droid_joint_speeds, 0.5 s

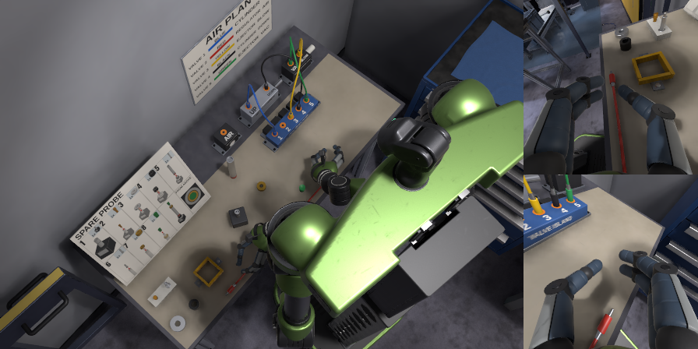R joints -47 -25 101 125 53 -4, 370 -187 86, 50 -71 -50, -65 -69 33, 23, tips 0 -21 145, 12 20 147, -12 19 147. L joints -40 -27 102 126 85 21, 242 296 85, -20 84 -50, 95 3 -32, 19, tips 0 19 145, 12 -18 147, -12 -18 147. Torso joints 737. Base. Camera -97 436 1862, 29 -20 -94, -62 -78 -2

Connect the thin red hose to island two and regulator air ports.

[0.01, 0.00, 0.00, 0.00, -0.01, 0.00, 0.82, 0.000, 0.000, 0.000, 0.000, 0.000, 0.000, 0.000, 0.000, 0.000, -0.01, 0.00, 0.00, 0.00, 0.01, 0.00, 0.85, 0.000, 0.000, 0.000, 0.000, 0.000, 0.000, 0.000, 0.000, 0.000, 0.000, -0.071, 0.168, -0.120]
